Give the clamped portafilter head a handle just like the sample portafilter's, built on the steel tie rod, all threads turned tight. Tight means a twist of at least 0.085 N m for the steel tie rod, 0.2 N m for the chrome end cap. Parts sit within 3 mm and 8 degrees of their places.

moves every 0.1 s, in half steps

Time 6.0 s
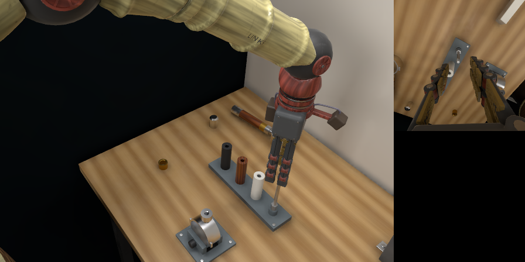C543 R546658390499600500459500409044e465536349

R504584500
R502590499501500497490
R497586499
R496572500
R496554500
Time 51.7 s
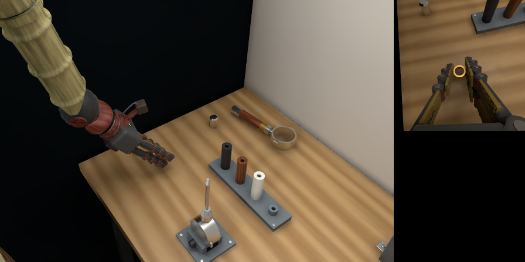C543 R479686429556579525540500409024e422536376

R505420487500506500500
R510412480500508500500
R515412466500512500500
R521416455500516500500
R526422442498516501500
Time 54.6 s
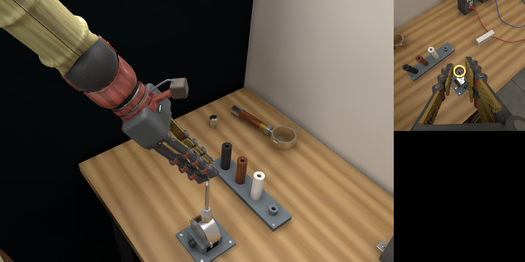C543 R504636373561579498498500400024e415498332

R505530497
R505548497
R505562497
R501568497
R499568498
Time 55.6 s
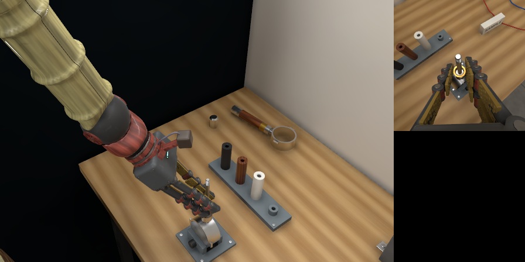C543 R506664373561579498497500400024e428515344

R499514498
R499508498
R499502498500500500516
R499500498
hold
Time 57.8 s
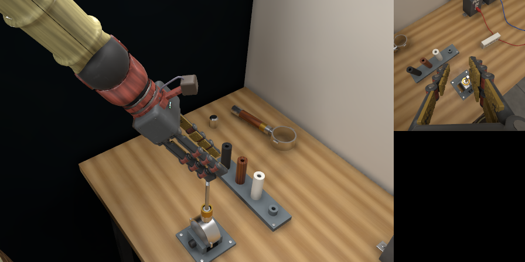C543 R509637379561579501501500400040e419499336

R537520571500488500500
R538540573499484498500
R536556569501484497500
R534564568503484497500
R533566566503484497500
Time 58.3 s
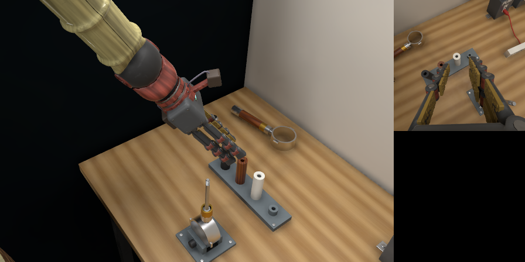C543 R520649399561579508514499401040e432510350

R531566563502484499500
R528562555502486499500
R522552547502488499500
R514536531502492499500
R508520516501494497500
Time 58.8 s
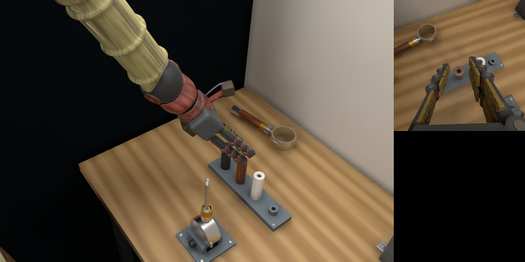C543 R527665414560579515525499403040e441524361

R503508505
hold
hold
hold
R501502497
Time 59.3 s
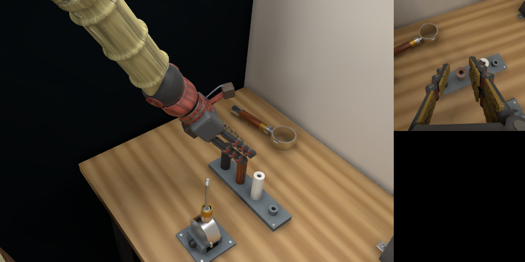C543 R527666415561578516526499403040e442526361

R503510497
R503520497
R503528497
R503536497e521532517
R503540497502500499500e522532519
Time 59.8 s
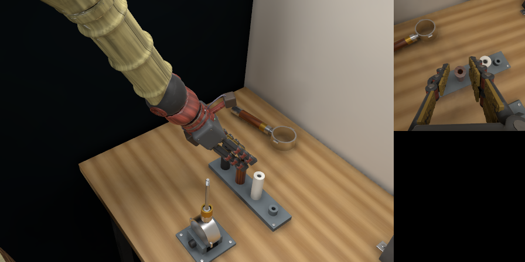C543 R528673414560578516526499403040e445531363

R500538496
R498528496
R497514499
R497506499
hold
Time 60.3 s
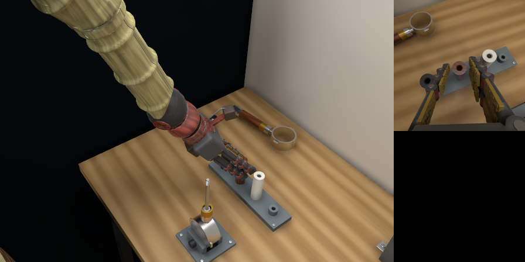C543 R529680414561578516526500403040e447537365

hold
R499496498500500500480
R499498498
hold
hold
hold
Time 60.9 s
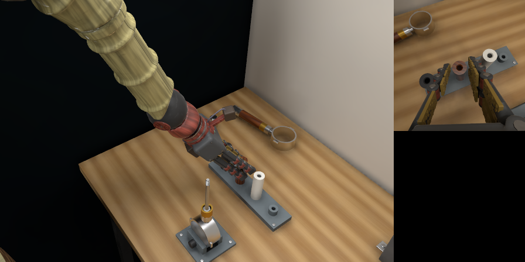C543 R529681414561578516526500403033e447537365

hold
hold
hold
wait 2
R499488498
R498474496
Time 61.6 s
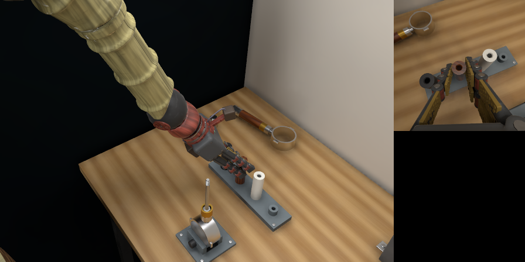C543 R529680414561578516526500403025e447536365

R498452496
R498436496
R497418495
R493410490500502500500
R488408479500504500500
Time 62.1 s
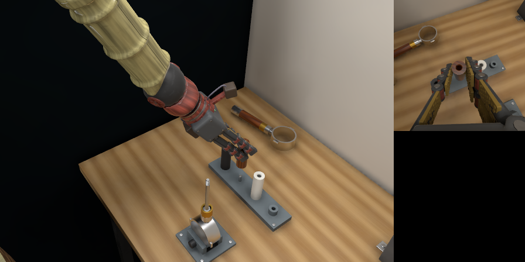C543 R528662413561578516526500403025e441523359

R483412468500508500500
R475418454498512501500
R468424444498514501500
R465426439500514500500
R465428434500516500500
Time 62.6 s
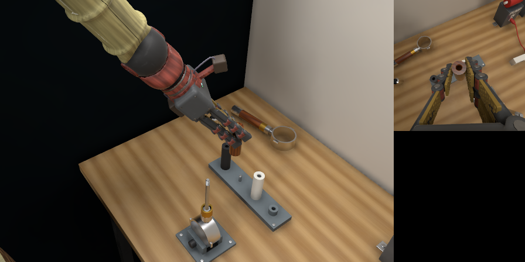C543 R521641401562578511516500401025e429506347

R465432433498516501500
R465438433498516501500
R461452430498516501500
R459466426498514501500
R464484431498512501500
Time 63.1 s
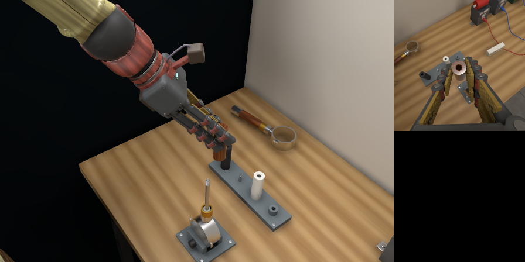C543 R511626383563578502503500400025e415495333

R470496439500510500500
R477502455
R485502472498504501500
R492500488
hold
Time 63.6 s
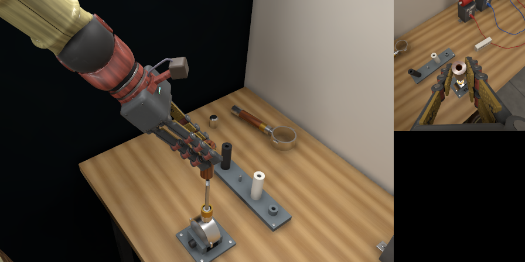C543 R505626373563578498498500400025e410494328

R498498496
hold
R498496496
hold
R499500498
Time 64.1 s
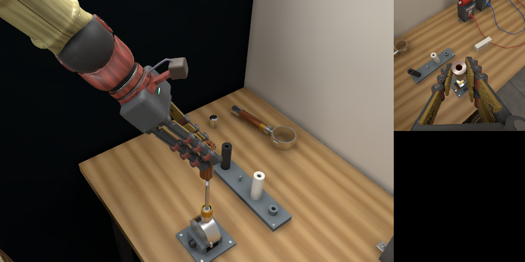C543 R505626373563578498498499400025e410494328

R502502499
R502506499
R501510497
R501516497
R501520497
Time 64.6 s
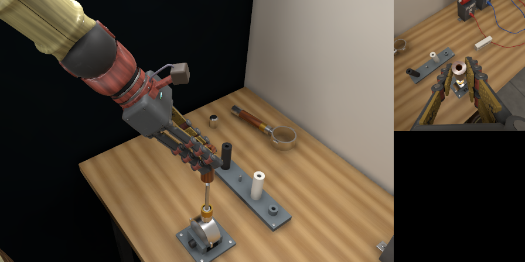C543 R506629373563578498497499400025e412495330

R499526498
R499534498
R499544498
R499554498
R499558498
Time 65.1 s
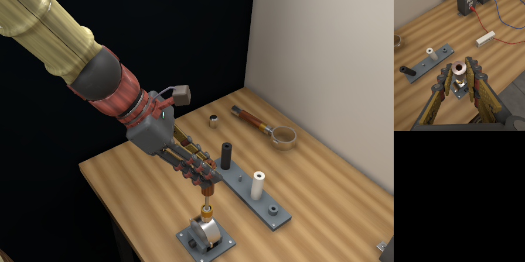C543 R506641373563578498497499400025e418501335

R499554498
R497544497
R497532497
R499520498
R499508498
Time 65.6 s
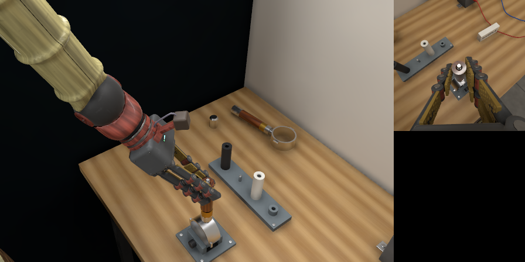C543 R506653373563578498497499400025e424508340

R499502498503500501517
hold
R499498498500500500500
R499498498
hold
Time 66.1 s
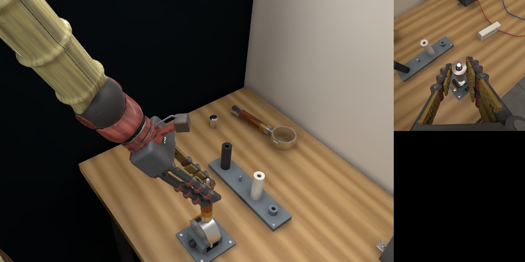C543 R506653373563578498497500400031e424508340

hold
hold
hold
hold
hold
R499486498
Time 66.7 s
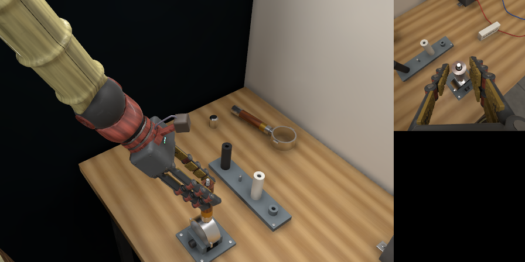C543 R506653373563578498497500400042e424508340

R499472498
R499452498
R499438503
R501432517497500497500
R503438534491502495500
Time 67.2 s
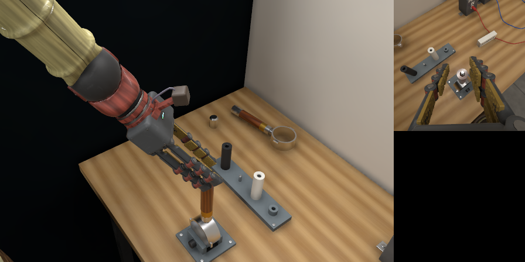C543 R506639376564577497498498400042e418501336

R506462557485504496500
R509484577481504498500
R509506591480502500500
R507518596480502505500
R506524594481502511500
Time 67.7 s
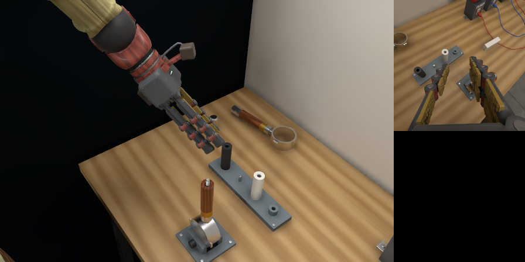C543 R508639399562576481495480402042e423505354

R505526592484500518500
R507526591489496523500
R508526589492492526500
R508526584494488529500
R506524581497486532500
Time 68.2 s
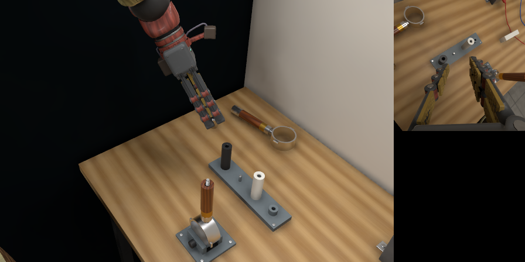C543 R510647425543587475507469405042e433518373

R507522576502484532500
R508520569506482532500
R507518563510482531500
R506516561511480528500
R504516557513478527500
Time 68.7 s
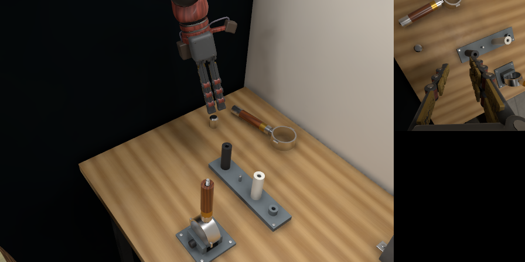C543 R511653444520597485530480407042e442529381

R505514555514478525500
R506514552513478523500
R506516552515480522500
R506526552512484516500
R508538551509488511500
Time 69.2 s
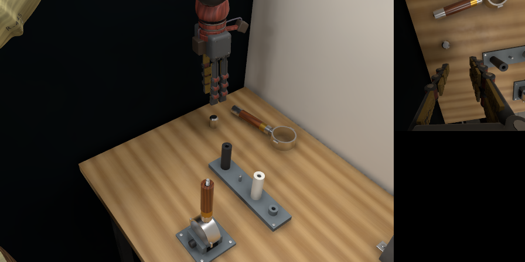C543 R512658459503600497548496412042e451542387

R505554548507494506500
R504568538
R503572525502500499500
R502566514
R503548505
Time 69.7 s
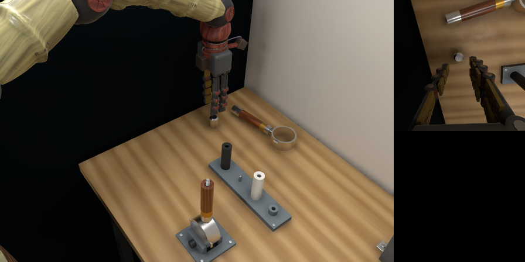C543 R513676469500600499551499414042e455560394

R503528501
R502510499
hold
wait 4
R500496496
hold
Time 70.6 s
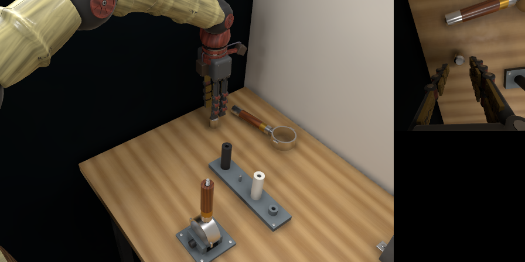C543 R514681470500600500550500414042e455563395

hold
hold
R501500497
R502506499
R502516499
R502524499
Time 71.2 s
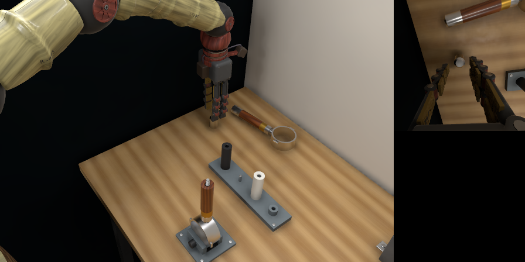C543 R514683470500600500550500414042e456565396

R502532499
R504534498
R501530497
R500524496
R501512497
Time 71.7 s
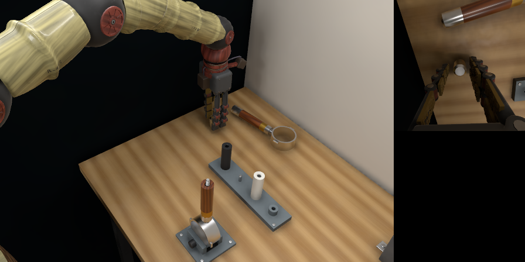C543 R515692471500600500550500414042e457571397

R500504496500500500470
R498500496
R498500496
hold
hold
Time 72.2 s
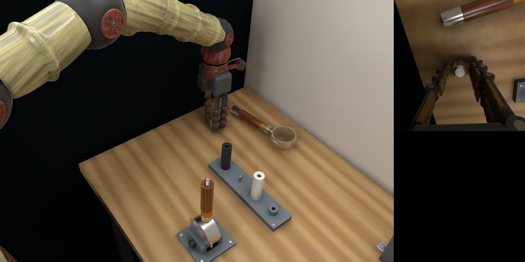C543 R515693471500600500550499414039e457572397

hold
hold
hold
hold
R499486498
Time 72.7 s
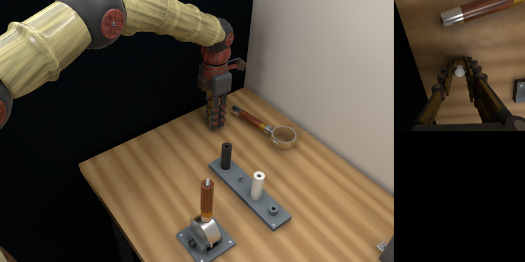C543 R515693471500600499550499414024e457572397

R499472498
R501448497
R500428496
R500408496
R498402492500502500500
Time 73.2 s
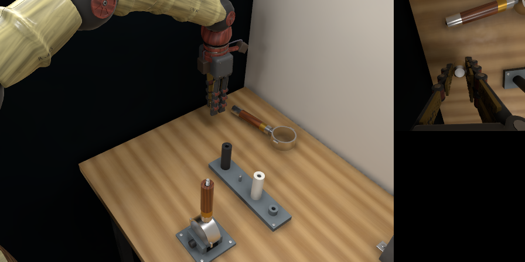C543 R515679470501600500550500414024e456563395

R497406479500504500500
R496418462499506503500
R497432440499506503500
R496444425500506500500
R492454411500506500500
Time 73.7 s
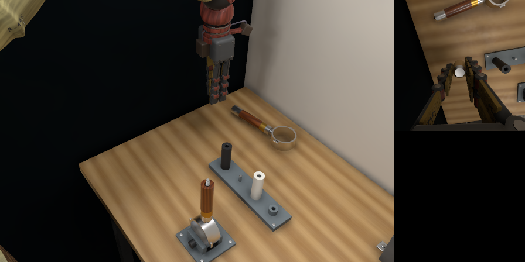C543 R513658457501600501546500411024e452542385

R491458405498506501500
R491460400498508501500
R492462402498508501500
R492462402498506501500
R492462402498506501500
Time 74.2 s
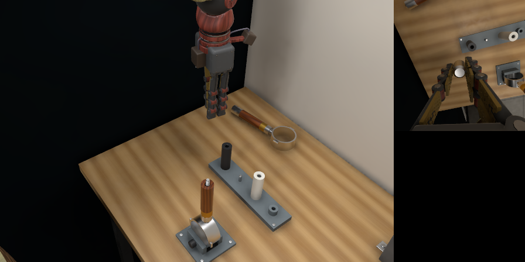C543 R511648430501600501540500408024e448523369

R492462402498506501500
R492462402498506501500
R491460403498508501500
R491460403498508501500
R492462402498506501500
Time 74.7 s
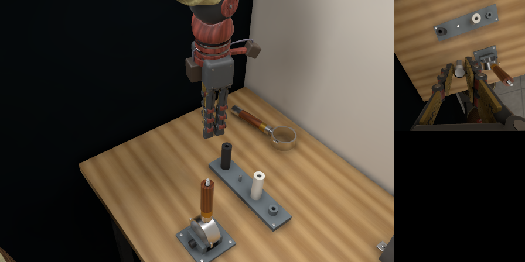C543 R509639404501600501534500406024e441509352

R492466402498506501500
R491474403498506501500
R491482405498506501500
R491494414498506501500
R493500428498506501500
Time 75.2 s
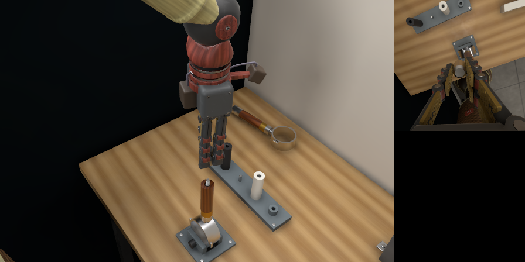C543 R506635379500600501528501404024e434502337

R496502449
R497500469
R496500486
hold
R497496499
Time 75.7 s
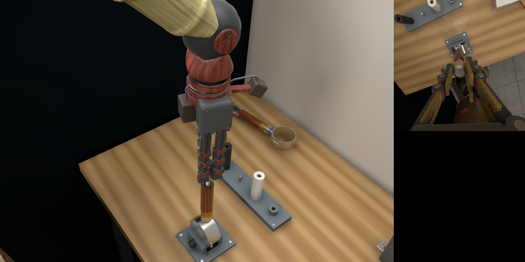C543 R506635373500600500527500404024e434501334

hold
hold
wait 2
R496496502
hold
R497496499
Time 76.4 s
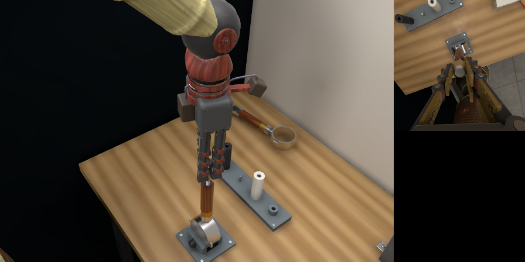C543 R506635374500600500527500404024e433501334

hold
hold
R498500501
R500506500
R500512500
R500512500
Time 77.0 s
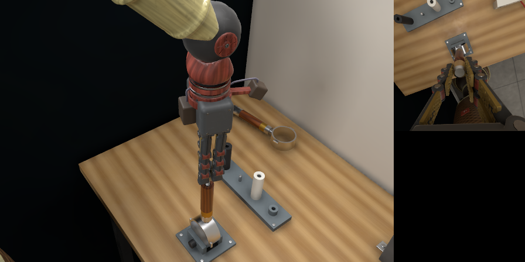C543 R506637374500600500527500404024e435501335

R500508500
R497502499500504500500
R497502499500518500500
R497502499502532499500
R497504499502536499500
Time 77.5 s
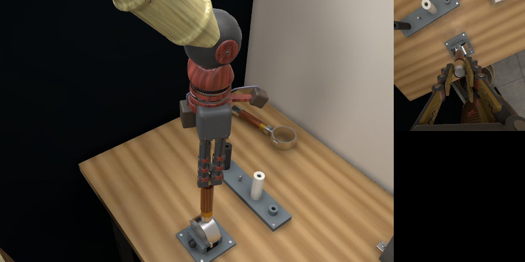C543 R506640374500600500515500401024e436502335

R497504499500538500500
R497504499500538500500
R497502499500538500500
R497502499500538500500
R497502499500544500500
